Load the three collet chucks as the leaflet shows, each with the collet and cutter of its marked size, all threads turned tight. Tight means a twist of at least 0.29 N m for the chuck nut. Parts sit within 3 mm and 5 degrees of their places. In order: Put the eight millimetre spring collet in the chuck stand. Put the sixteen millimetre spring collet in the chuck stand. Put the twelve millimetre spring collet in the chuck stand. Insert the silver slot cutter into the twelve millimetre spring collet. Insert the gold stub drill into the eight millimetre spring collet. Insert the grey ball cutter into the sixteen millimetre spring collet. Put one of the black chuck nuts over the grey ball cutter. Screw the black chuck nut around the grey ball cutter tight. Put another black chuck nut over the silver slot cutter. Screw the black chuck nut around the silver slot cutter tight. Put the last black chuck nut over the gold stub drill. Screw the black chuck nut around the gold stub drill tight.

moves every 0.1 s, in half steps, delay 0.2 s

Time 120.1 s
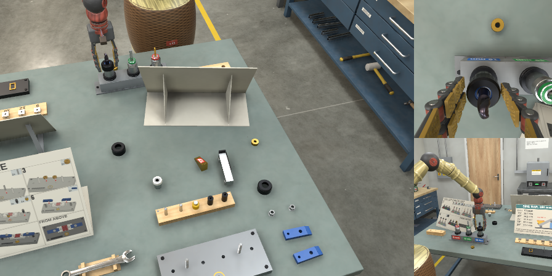C550 R408758565500600500589500546056e431626646

R500496502500378500500
R500496502500378500500
R500496504500378502500
R500496504500378502500
R502496504500378502500
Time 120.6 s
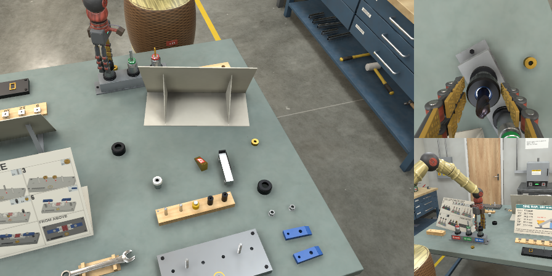C550 R408758565500600499503501600056e431625647

R502496502500378502500
R502496502500378502500
R500498502502378502500
R500498502502378502500
R500496502500378502500
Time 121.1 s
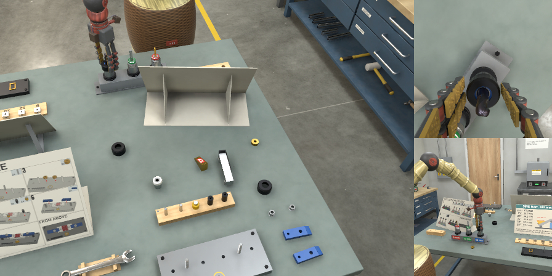C550 R408758565500600499414500550056e431625647

R502494502500378502500
R502496504500378502500
R502496504500378500500
R500496504500378500500
R500496502500378502500
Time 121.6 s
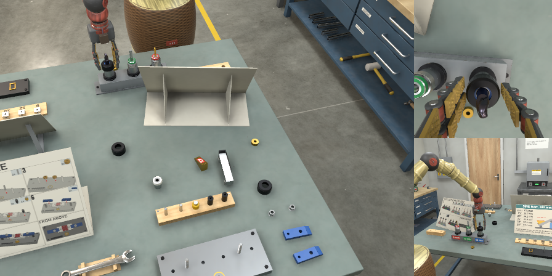C550 R408758565499600500414499449056e431625647

R500498502500378502500
R502496502500378502500
R502496504500378502500
R502496504500378502500
R500496504500386500480
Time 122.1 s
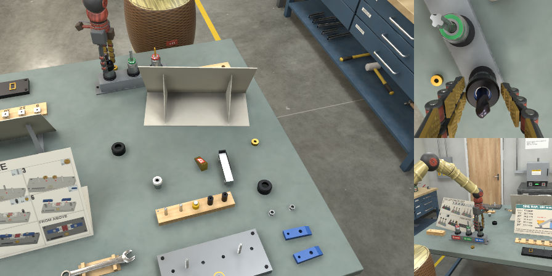C550 R408758565500600500504500400056e431625646

R500496502500426500500
hold
hold
R502496504500500500500
hold
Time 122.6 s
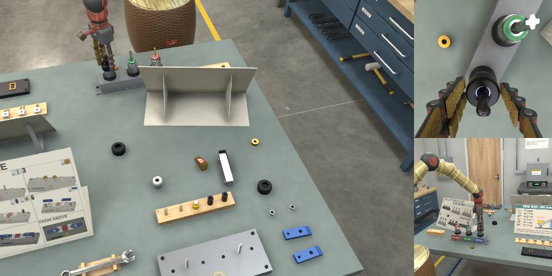C550 R408758565500600499571500430051e431625647

hold
hold
hold
hold
R502496504500548500500
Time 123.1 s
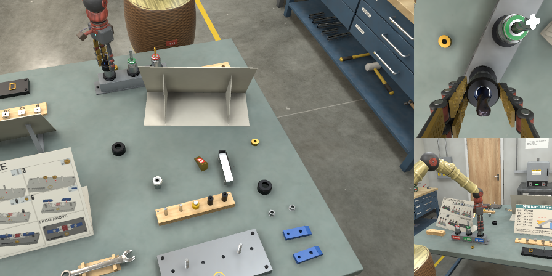C550 R408758565500600500571500430048e431625647

R502496504500594498500
R502496504498620498500
R502498504498622498500
R502498504498622498500
R502498504498622498500
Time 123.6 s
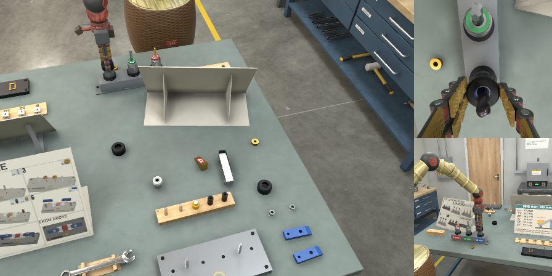C550 R407758565499600500517500402048e431625647

R502498504498624498500
R502498502496624498500
R502498502496622498500
R502498502496622498500
R502498502496622500500
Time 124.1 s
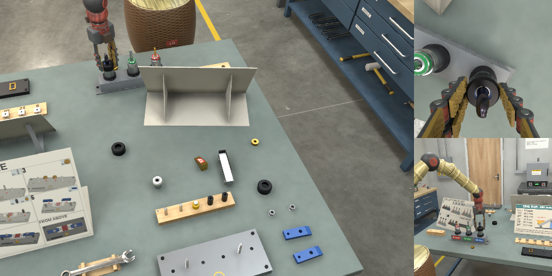C550 R408758565499600501422500437048e431626646

R502498502498622500500
R502498502498622500500
R502498500498622500500
R502498500498622498500
R502498500498622498500
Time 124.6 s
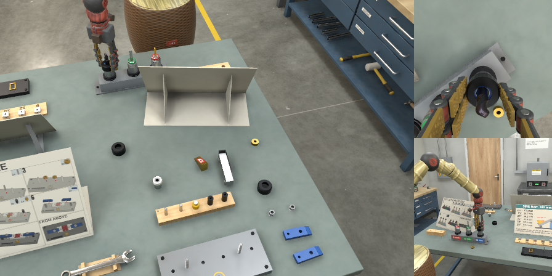C550 R408758565500600500407500538048e431626646

R502498500498622498500
R500498500496622498500
R500498500496620498500
R500496500496620500500
R500496502496622500500
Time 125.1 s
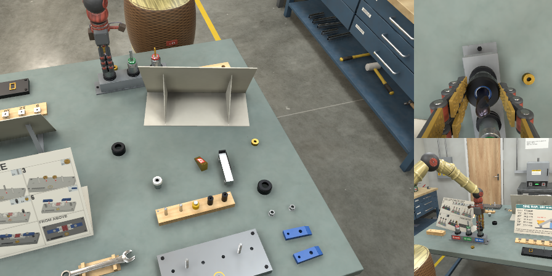C550 R408758565500600501488499599048e431626646

R500496502496622500500
R500496502496624500500
R500496502496618500500
R500496502498580500500
R500496502498536500500
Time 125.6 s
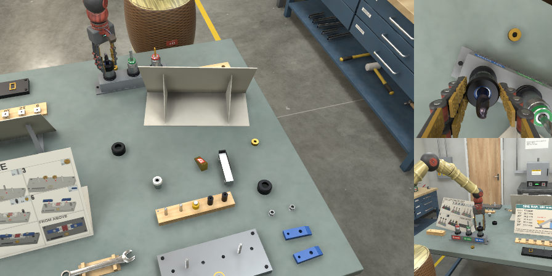C550 R408758565499600500579500561049e431626646

hold
hold
R500496502500504500510
hold
hold
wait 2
